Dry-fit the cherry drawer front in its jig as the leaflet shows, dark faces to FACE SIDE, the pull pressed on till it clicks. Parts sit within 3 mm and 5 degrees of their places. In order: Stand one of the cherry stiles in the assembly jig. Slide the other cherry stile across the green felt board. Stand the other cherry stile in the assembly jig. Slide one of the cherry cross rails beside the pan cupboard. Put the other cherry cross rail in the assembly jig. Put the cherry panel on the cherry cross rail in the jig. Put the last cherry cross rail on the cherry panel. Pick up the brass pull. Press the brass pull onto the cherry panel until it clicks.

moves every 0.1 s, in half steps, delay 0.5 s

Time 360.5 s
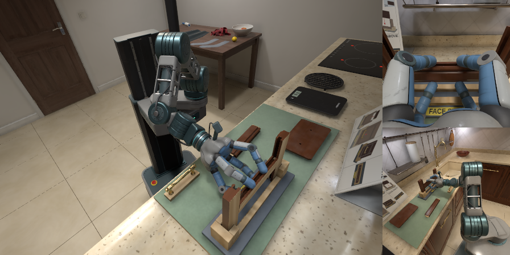C539 R528611329570521432440569460059t500461657i540500657m500539657r460500657e479552418

Rt500503499r505500499
Rt500504499i494500499m500493498r508500498
R500502500503500504500t500509498i486500497m500485496r515500496
R500506500507500507500t500514496i479500493m500479493r522500492
R500510500512500511500
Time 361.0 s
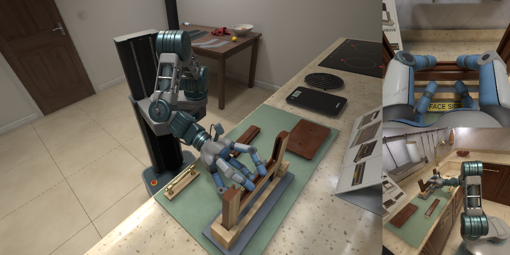C539 R528613329569526432438569463058t500461657i540500657m500539657r460500657e480551419

R500512500512500513500r520500493
R502510500512500513500t500512496i482500494m500483494r517500494
R502508498512500514500
R502510498512500514500
R502514498514500514500
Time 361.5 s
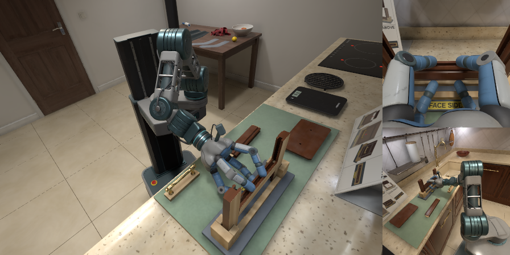C539 R528614329568530433435568465055t500463657i538500657m500536656r463500657e481550419

R502520498516500514500
R502526498517500518500
R504532497519500520500
R504536497521500519500
R504542497523500521500
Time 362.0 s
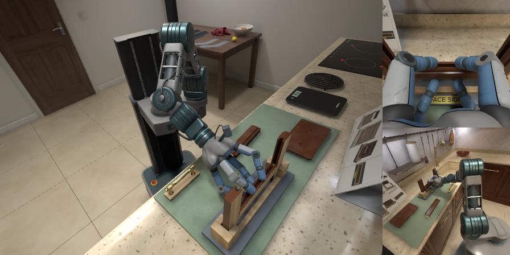C539 R528616329564545437428563472050t500465656i535500656m500534657r466500657e485546423

R504546497523502521500
R505514493512500516500t500507499i489500497m500489496r511500496
R502500502t500505500i494500499m500494499
R502502500505500505500t500505500i495500499m500495499r505500499
R502502500t500505499i496500499m500495499r504500499
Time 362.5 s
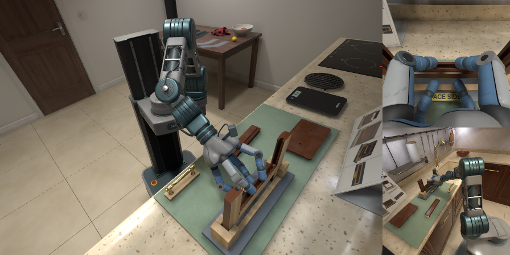C539 R528617330560555441423559476044t500468654i532500654m500531656r470500656e486544424

Rt500504499i496500499m500495499r505500499
R500500500t500500501i501500502m500500502r499500502
Rt500495504i506500504m500506504r493500505
R502502500i507500504m500507504
Rt500497502i505500503m500505503
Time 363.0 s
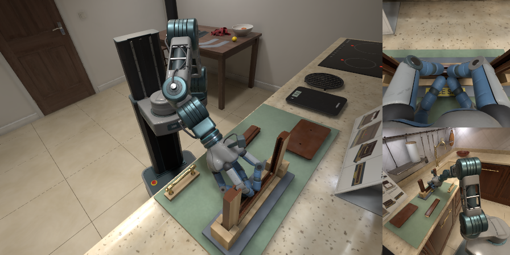C539 R528622329554566447417554482013t500481652i514500650m500514650r486500649e489544423

Rt500501500i500500501m500501501r499500501
Ri497500500m500498500r502500501
Rt500503499i496500499m500496499r503500500
Rt500501500i499500500m500499500r500500501
R500500500m500500501
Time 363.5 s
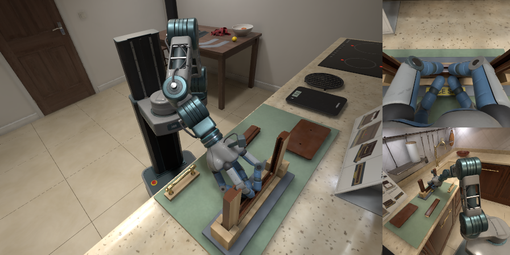C539 R528622329554566447417553482020t500479655i519500654m500518653r483500653e489544423

Rr501500500
Rr501500500
Rt500501500i499500500
R502502498
Rm500499500
R504502497r501500500
R505504495
Rt500501500
hold
Ri499500500
Rr502500500
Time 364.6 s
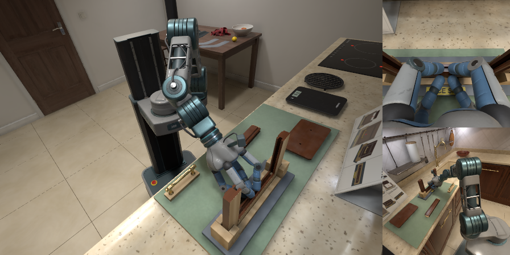C539 R528622329554566447417553482016t500481655i518500655m500517654r483500654e489544423

Ri498500500
R502502498i499500500r501500500
R498496502i500500499m500500499r500500499
R486484514t500498500i502500500m500502500r498500500
R468468531t500495500i505500500m500505500r495500500
R454458545t500483501i517500502m500517502r483500502
R445456554t500477502i523500503m500524503r476500503
R449460551i520500502m500521502r479500502
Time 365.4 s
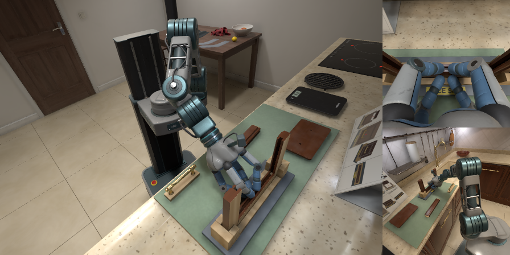C539 R528622329554566447417553482016t500481655i518500655m500517655r483500655e489544423

R459468538t500490501m500513501r487500501
R475482522t500496500i506500500m500506500
R489492510r497500500
R496498503m500502500
hold
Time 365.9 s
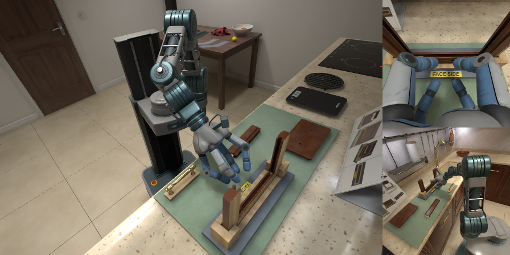C539 R518613339554565447417553482053t500462657i535500657m500535657r465500657e487539433

hold
R506498511499496506500t500495500i505500500m500505500r495500500
R514498526498490512500t500483500i517500500m500517500r483500500
R527494547497482523500t500472500i528500500m500528500r472500500
R535494566496474533500t500466500i536500500m500536500r464500500
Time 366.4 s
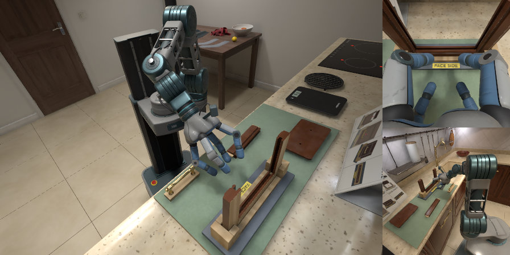C539 R513609344554566447417553482069t500456657i544500657m500544657r456500657e486537439

R546492585496464541500t500470501i532500501m500531501r469500501
R554490598496458547500i524500499m500524499r476500499
R559490603498454547500t500489499m500513499
R562490600500450546500
R570496585502450542500
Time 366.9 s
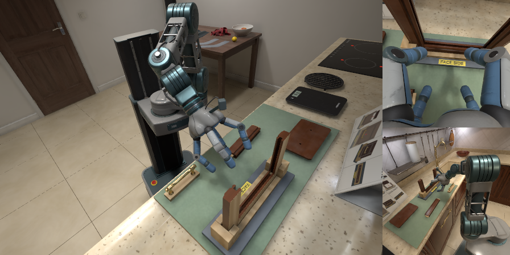C539 R518609353549572452413540471123t500428658i570500658m500570658r430500658e490536447

R582502567503452540500
R595510545505454536500
R607516530506456531500
R615520516508456527500
R618522508509456525500e579532429
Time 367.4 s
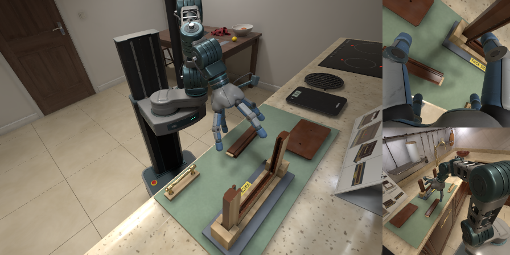C539 R531607376535587466422508438160t500407658i593500657m500593657r406500657e494534464

R618524506509456525500
R618526506511456523500
R616526504511458519500
R605526502510460517500
R585524504510468513500
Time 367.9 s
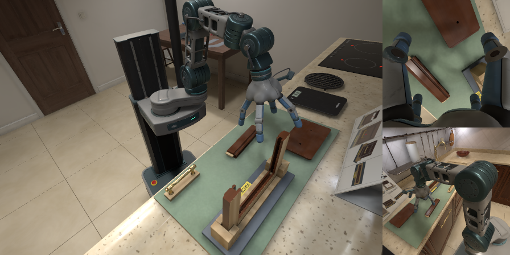C539 R560611386517597484457493410160t500406657i593500657m500594657r406500657e507538453

R565524501507476507500
R538520497505486503500
R518512498502492502500
R506506497
R500502498
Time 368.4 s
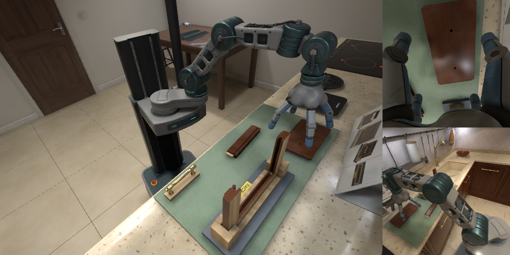C539 R586617388503600497491497400160t500406657i593500657m500594657r406500657e527550438

hold
hold
hold
Rt500490495i511500495m500510495r490500495
hold
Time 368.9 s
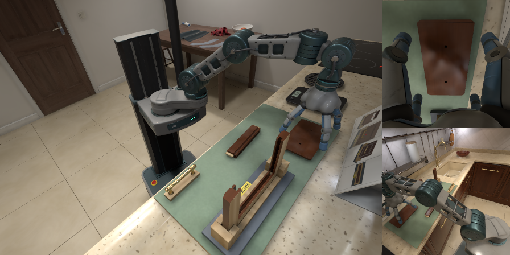C539 R594621388499600500501500400160t500406657i593500657m500594657r406500657e536560431

hold
Rm500504498
hold
hold
hold
hold
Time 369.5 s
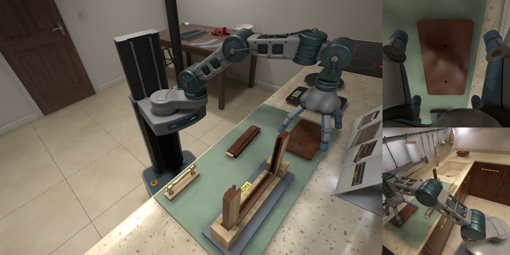C539 R593621388500600500501500400160t500399654i600500654m500600654r400500654e536559431

hold
R500506500
R498514500
R498526502
R498532502500500498500
R500536502
R500532500
R500524500
R500514500
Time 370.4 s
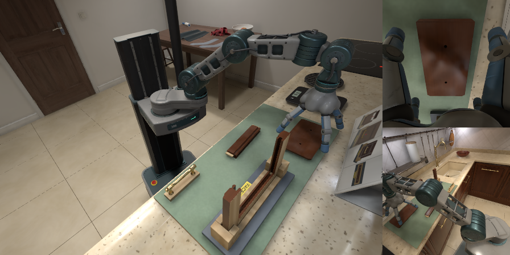C539 R593623388500600500501500400160t500397653i604500653m500604652r397500652e536559431

hold
hold
hold
Rt500515505i485500505m500485505r515500505
hold
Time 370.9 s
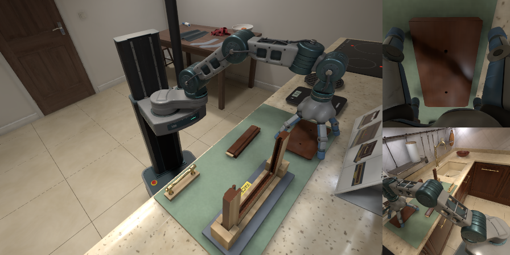C539 R593631388500600500501500400160t500397652i604500653m500604652r397500652e536560431

Rt500513504i487500504m500486504r514500504
Ri492500501m500491502r509500502
Rt500502501i498500501m500497501r503500501
Rt500505502i492500503m500492503r508500503
Rt500510502i486500504m500486504r514500504
Rt500512503i482500505m500482505r518500505
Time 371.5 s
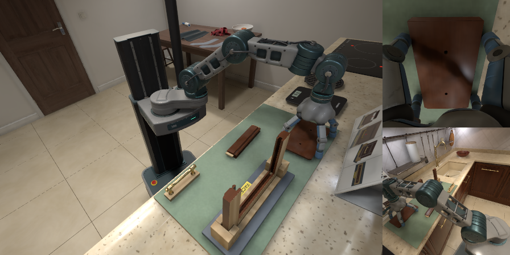C539 R593631388500600500501500400160t500409657i592500657m500592656r408500656e536560431

R498496500r517500504
R498488500
R490472499498500498500i484500504
R478454499495500493500
R457438498488500487500
R433428495483500482500e426434567
R415424496477500479500e407428584
R402424495474500475500e394430593
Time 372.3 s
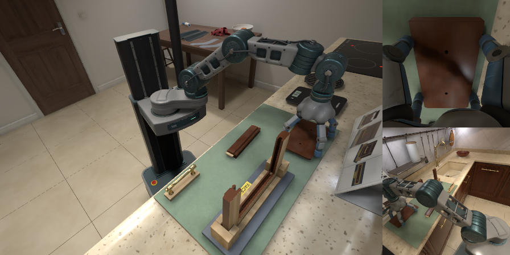C539 R593630388500600500501500400157t500413658i589500658m500588658r412500658e535560432

R396426492472500472500
R394426492472500472500
R394426494472500474500
R394428492474500473500
R397430486474502471500
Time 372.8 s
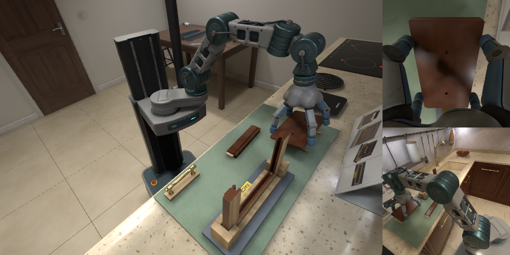C539 R580615387513598488500488401156t500413658i589500658m500588658r412500658e520545445

R404434477472502470500
R418444459470500470500
R435454436469500468500
R450464412467500466500
R461470394465500462500
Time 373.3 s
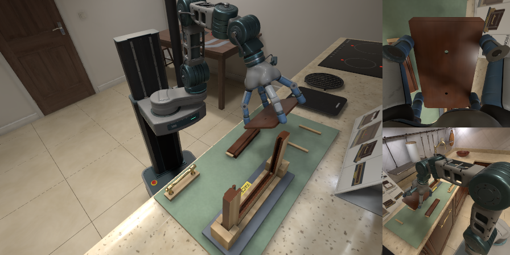C539 R554595385538585464494463407156t500413658i589500658m500588658r412500658e495534471

R470474383464500461500
R473478377464500461500
R475482380465500462500
R480486388465500464500
R491494402472500470500e453530377
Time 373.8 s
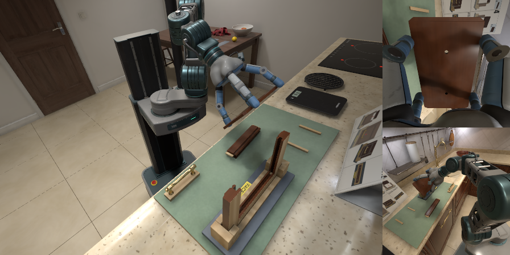C539 R535581372559557443480442421156t500413658i589500658m500588658r412500658e496535475

R501504421481500478500e469534403
R511508448488500487500
R514510468493500493500
R512510484
hold
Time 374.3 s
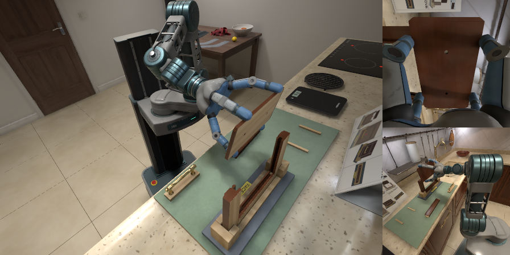C539 R528573341571515431458430442156t500413658i589500658m500588658r412500658e487536442

hold
hold
R502504502
R502508502500500502500
R500514502
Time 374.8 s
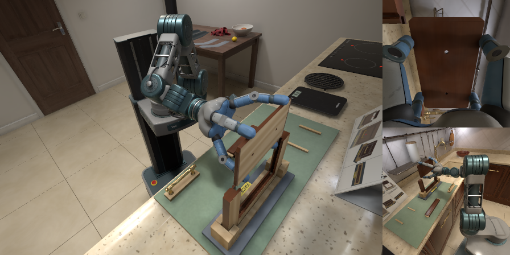C539 R530574329572499431450430449156t500413658i589500658m500588658r412500658e482541426

R498520502500502502500
R500524500
R500530500
R500542500
R498554500
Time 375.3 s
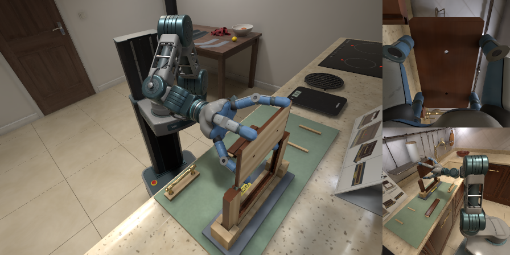C539 R530575329572500430451429449156t500413658i589500658m500588658r412500658e482542426

R500562500m501484504r516499504
R500566500
R500566500e485542464
R500562502
R501548504
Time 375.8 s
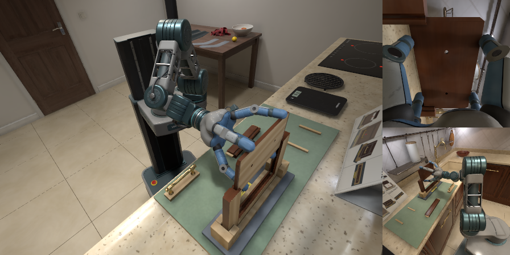C539 R530584329571501430451429450156t500413658i589500658m500588658r412500658e481544423

R498534500
R500516500
R500504500i483499504m501484504
Ri483499504m501484504
Ri484499504m501484504
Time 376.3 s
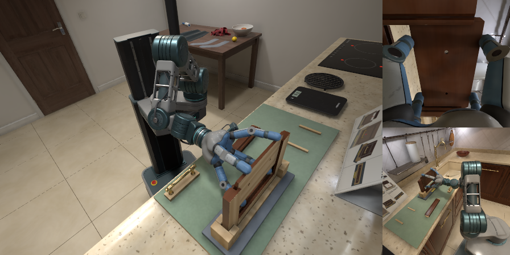C539 R530601329571500430451429450156t500413658i589500658m500588658r412500658e478553413

Ri484499504m501484504
Rt500505501i492500502m501492502r508500502
Rt500499500i499500500m500501500r501500500
R498500502502500502500t500498500i502500500m500502500r498500500
R496498503503500504500
R496498503505500503500
R496498503505500503500
R498498502505500503500
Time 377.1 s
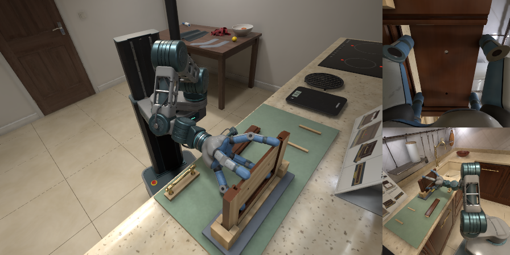C539 R530604329571501430451429449157t500412657i589500658m500589657r412500657e477556411

R498498502503500504500t500501500r501500500
Rm500499500
Ri498500500
Rt500501501r501500501
hold
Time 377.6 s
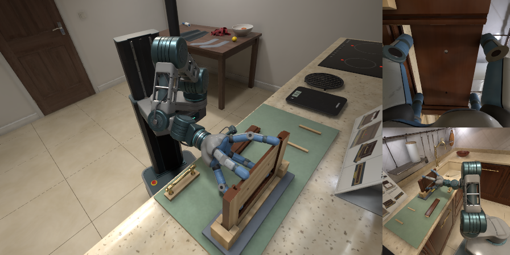C539 R529604329571505430453429447160t500410657i591500658m500591657r410500657e477553413

hold
Rt500506500i495500500m500494500r506500500
R502502500t500511500i489500500m500488500r511500500
R502502500502500502500t500511500i489500500m500488500r511500500
R500504500t500512500i502500500m500501500r512500500
R502506498t500512500r512500500
R499508496500500500500t500512500r512500500
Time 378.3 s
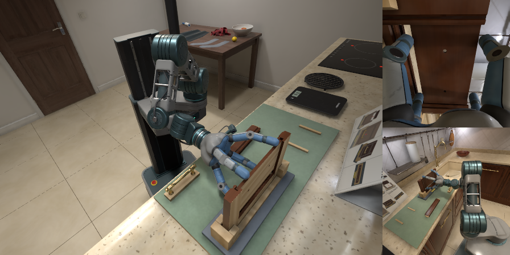C539 R529604330571506430454429447160t500411658i589500658m500589657r410500658e477552414

Rt500503500i498500500m500498500r501500500
R502504498500500502500t500505501i485500502m500486502r509500501
R502506498t500510501i475500503m500476502r518500501
R502506500t500515500i471500503m500472502r525500500
R504506497500500500500
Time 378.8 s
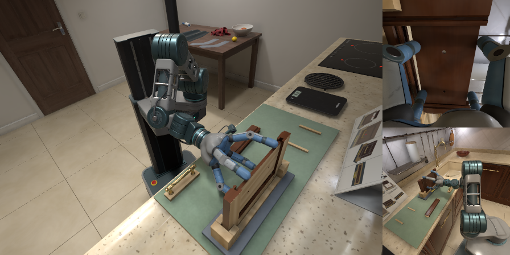C539 R529605330571508430455430445139t500426657i587500657m500585658r425500657e477552414

R506506497t500515498i479500498m500477498r522500497
R506508499502500500500t500513498i485500496m500483496
R506510497502500502500t500509499i490500497m500489497r509500498
R504514497t500501500i498500498m500497498r498500500
Rt500497501i501500499m500499500r493500501
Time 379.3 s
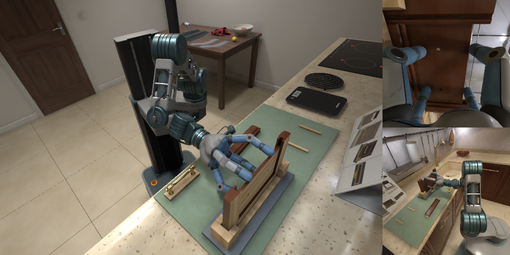C539 R528606330571509430455429445106t500440658i564500660m500565660r442500658e477552414

Rt500495501i502500500m500501500r491500502
Rt500495501i502500500m500502500r493500501
Rt500496501i502500500m500502500r494500501
Rt500497500i502500500r496500500
Rt500497500m500501500r497500500
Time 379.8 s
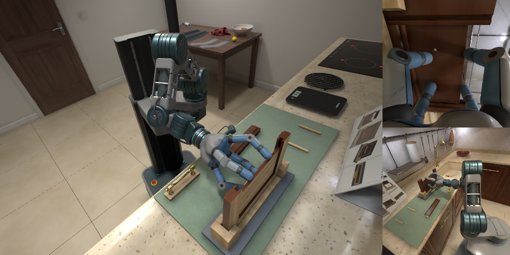C539 R529606330571510430455429445086t500452656i558500658m500557657r456500656e477552414

R502506500t500495500i502500500m500502500r496500500
R498502502t500490501i505500500m500506501r490500501
R487496512t500483501i509500500m500510501r483500501
R473490526t500483500i509500500m500511500r483500500
R466488533
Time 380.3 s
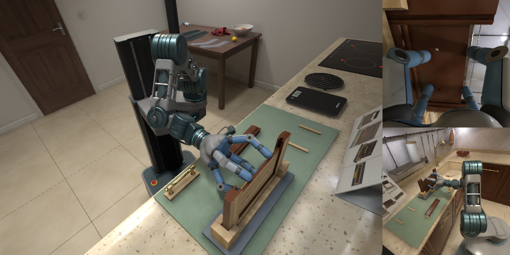C539 R528606330571510430456429445095t500447657i563500658m500561657r446500657e477552414

R468492531
R477496521
R487498510500498500500
hold
hold
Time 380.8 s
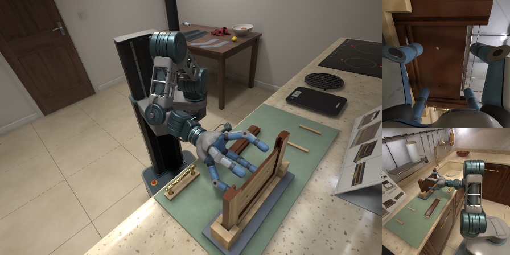C539 R525605334571511430456429445125t500428658i572500658m500572658r429500658e476551416

hold
Ri501500500r499500500
R500500500t500497501i508500499m500503501r492500499
Rt500491501i520500497m500509501r480500497
Rt500485500i541500487m500515500r460500487
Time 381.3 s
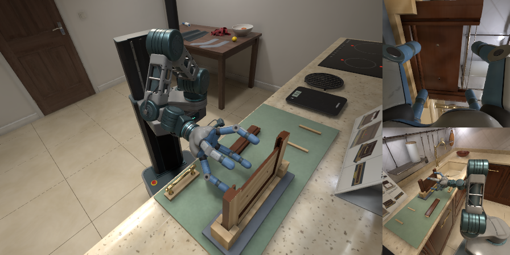C539 R521604338571511431456429444130t500425658i574500658m500574657r426500658e473549420

Rt500485499i541500483m500515499r459500483
Ri527500486m500511499r473500486
Rr488500492
Ri506500494r493500494
hold
R500500502500500502500t500506500m500493500
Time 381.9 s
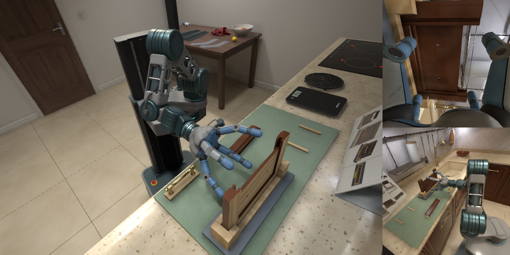C539 R521604338571511431456429444154t500413658i602500652m500586658r398500652e473549419

R503500510501500508500t500513500i502500499m500487500r499500499
R507500523502498516500t500512500m500488500
R514498541506494529500t500511500m500489500
R518498558508492543500t500512500m500488500
R525500575510488557500t500512500m500488500
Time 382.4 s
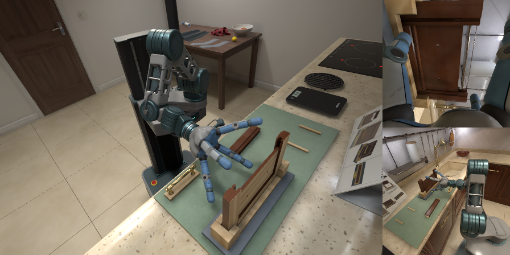C539 R521604338571511431456429444160t500407657i623500639m500594657r376500638e473549419

R528502587513482565500t500511500m500489500
R529508591515478567500t500512500m500489500
R529514591517476566500t500512500m500489500
R529524591519472566500t500512500m500489500
R531532591521470564500t500512500m500489500
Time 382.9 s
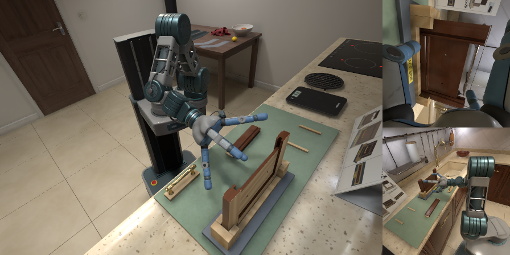C539 R525605350568536436483423439125t500429658i624500638m500573658r376500638e484539439

R530540587522468560500t500512500m500488500
R527542581522468554500t500512500m500488500
R523540565520472542500t500512500m500488500
R519534548516478530500t500513500m500488500
R512528529511486519500t500512500m500487500
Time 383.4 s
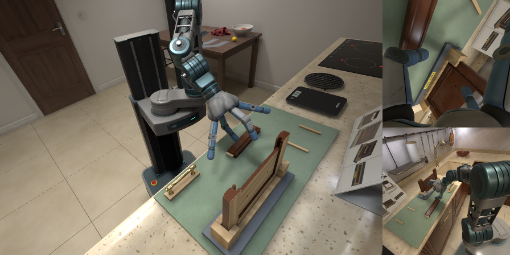C539 R532612374547578458540439432091t500447658i624500638m500557658r376500638e494534466

R506518515505494509500t500506500m500487500
R501508506t500504499m500494499
R500504500t500515494i497500502m500479492r504500504
Rt500505498i499500500m500493497r500500501
Rt500511495i497500503m500481492r505500504
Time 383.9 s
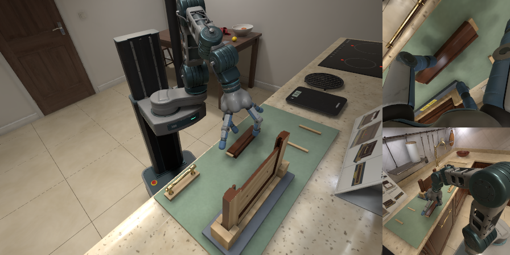C539 R536621390525594478570466437058t500465658i624500638m500541658r376500638e495535467

Rt500492503i502500499m500507504r498500498
R500502500
R500508500m500511505
R500516500500498500500
R500526498
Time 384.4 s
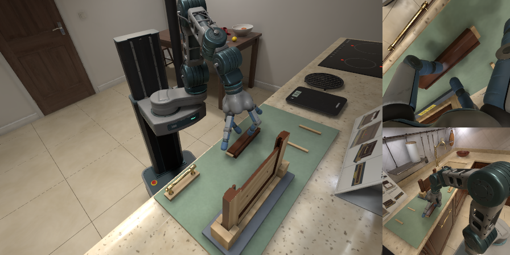C539 R537623391523595480571469437024t500478654i622500639m500522653r378500640e496535466

R498528498
R498524500
R500514500
hold
R500502500
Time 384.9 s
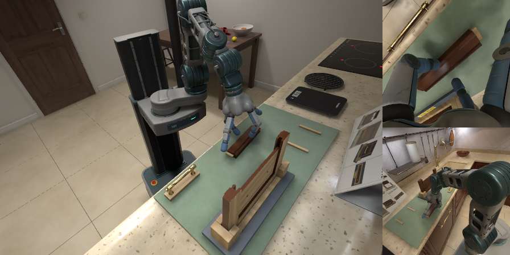C539 R537625391523595480572469438039t500471657i624500638m500529657r376500638e496535465

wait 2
Rt500505500m500495500
Rt500502500m500499499
R500500500t500503499i499500501m500493498r502500502
Ri497500503m500493497r506500505
R500498500t500503499i496500504m500492498r507500506
